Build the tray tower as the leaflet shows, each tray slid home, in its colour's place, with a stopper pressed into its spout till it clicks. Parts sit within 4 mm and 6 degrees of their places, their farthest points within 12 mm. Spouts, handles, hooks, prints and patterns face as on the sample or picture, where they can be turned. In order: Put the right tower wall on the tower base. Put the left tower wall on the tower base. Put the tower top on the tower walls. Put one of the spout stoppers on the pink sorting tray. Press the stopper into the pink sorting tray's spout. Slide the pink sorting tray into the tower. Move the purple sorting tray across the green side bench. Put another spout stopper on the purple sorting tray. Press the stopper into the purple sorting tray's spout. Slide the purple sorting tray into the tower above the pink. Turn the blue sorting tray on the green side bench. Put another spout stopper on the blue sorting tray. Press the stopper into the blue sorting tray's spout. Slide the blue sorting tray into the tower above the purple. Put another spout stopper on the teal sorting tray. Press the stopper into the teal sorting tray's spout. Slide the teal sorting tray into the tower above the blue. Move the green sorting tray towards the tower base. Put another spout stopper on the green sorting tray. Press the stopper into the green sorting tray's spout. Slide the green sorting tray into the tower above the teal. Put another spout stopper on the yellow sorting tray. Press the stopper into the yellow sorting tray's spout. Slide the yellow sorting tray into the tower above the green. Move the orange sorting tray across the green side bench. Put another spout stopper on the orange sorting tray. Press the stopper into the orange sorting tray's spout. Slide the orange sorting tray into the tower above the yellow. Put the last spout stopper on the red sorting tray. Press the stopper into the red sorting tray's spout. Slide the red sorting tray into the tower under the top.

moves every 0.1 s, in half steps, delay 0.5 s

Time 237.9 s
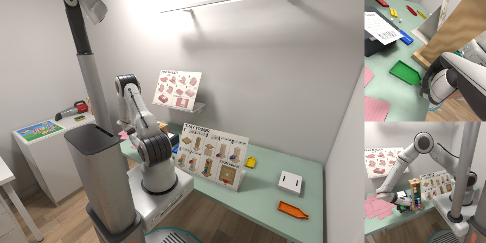C525 R424688507500600501587500451000t524556653i527573654m509562597r486558586l470557578e430548460

R504528498t500500503i499502504
R504508498
R504490498497498501500t501494504i498511505
R504488498503498499500t500489502i497517503
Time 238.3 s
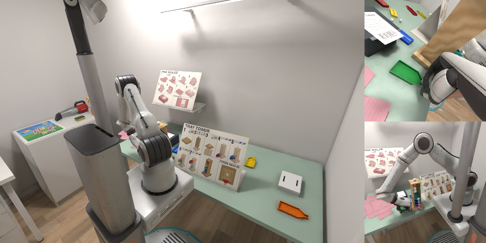C525 R424688508501600501587500450000t524557651i528572653m510562593r486559582l469558575e430548460

R501490498507500497500t500487500i497518500
R498492499510500495500i499509500
R500494500510500495500i500502500
R501498498510500495500
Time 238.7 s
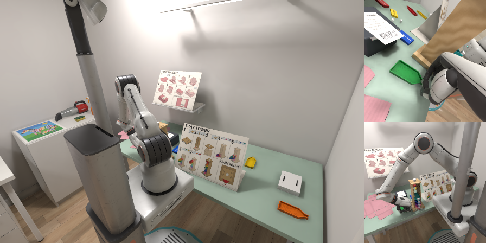C525 R424688508501600501587500451000t524556654i527574655m509561604r486557594l470555585e430548459

R502502497510500495500
R499508497510500495500
R501510498508500495500
R502518497505500496500
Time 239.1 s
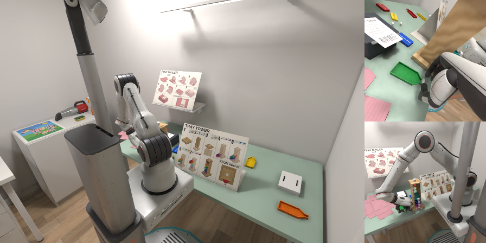C525 R424686508504600507587500451013t524543654i524592657m509561605r486557594l470555585e429546457

R500522496
R499520497
R501514498t500505500i500497500
R501510498t500507500i500495500
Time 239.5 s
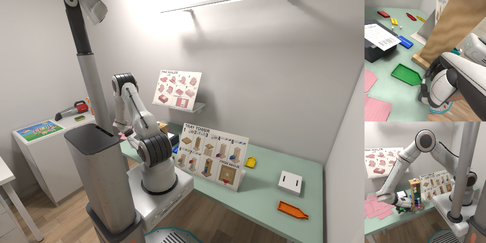C525 R424687508507599513587500451013t524542654i525592657m509561605r486557594l470555585e428546456

Ri500494500
Ri501494500
Ri501494499
Rt500497500i500499499
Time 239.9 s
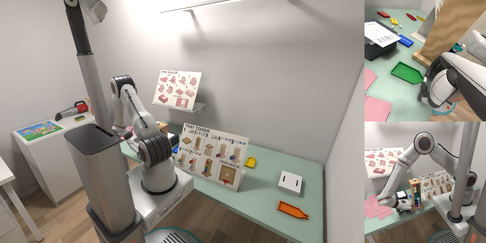C525 R424691508509598515587499451013t524542654i525592657m509561605r486557594l470555585e425549457

Rt501503498i501495497m500501499r500500498l500501498
Rt502509496i502490495m500500496r500500496l501500496
R501500498t502513494i502487494m500500495r500500496l501501496
Rm500500495r500500496l501501496
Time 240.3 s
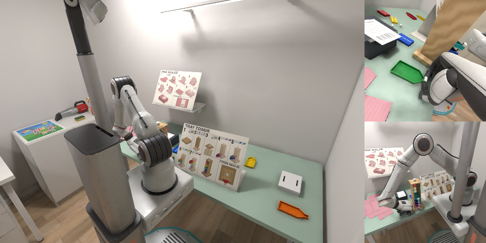C525 R424692508509598515587500451003t524548655i525586657m509561605r486557594l470555585e425549458

R500500500t501514494i502487494m500500496r500500496l501501496
Rm500500496r500501496
Rm500500496r500501496l500501497
Rm500500496r500501496l500501497
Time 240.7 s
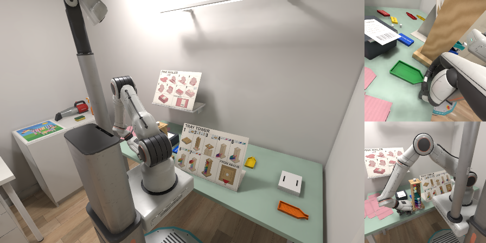C525 R424692508509598515587500451002t525549654i526583656m509562602r486557591l470555582e425549458

Rm500500496r499501496l500501497
R501490498m500501496r499501497l500501497
R498472499
R484456495500498500500m500502498r500502498l500501498
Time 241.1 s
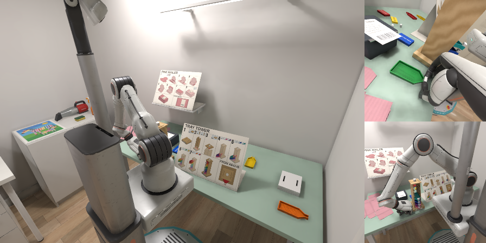C525 R424692508509598515587500451002t524549654i526583656m509562596r486558586l470557577e425550458

R464446487500496500500
R449436475501496498500
R449432461501496498500
R457432445501496498500
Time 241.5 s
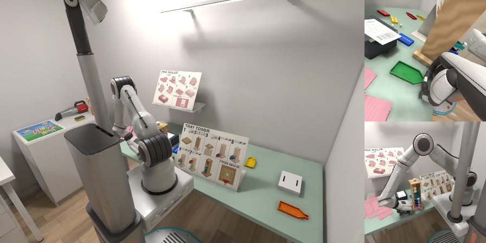C525 R424691508509598515587500451002t524549654i526583656m509562591r486559581l469558573e426548457

R471434430501496498500
R483440421
R495444414500502500500
R501448411500506500500
